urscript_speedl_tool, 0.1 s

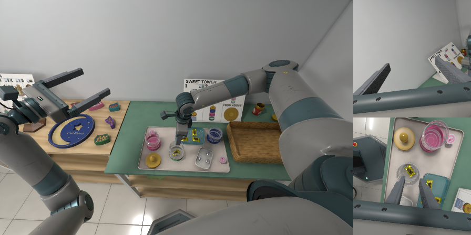R 9 621 386, -11 99 0, -1 0 100, 40. L -299 285 415, 54 7 84, 81 24 -54, 128. Camera 1580, 0 76 66, 100 0 0

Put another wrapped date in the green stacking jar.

speedl(in_tool([-0.125, 0.144, 0.081, 0.04, 1.08, -0.05]), a=5) # right
rq_move(175) # right
speedl(in_tool([0.003, 0.004, 0.001, 0.00, 0.00, 0.00]), a=5) # left
rq_move(0) # left
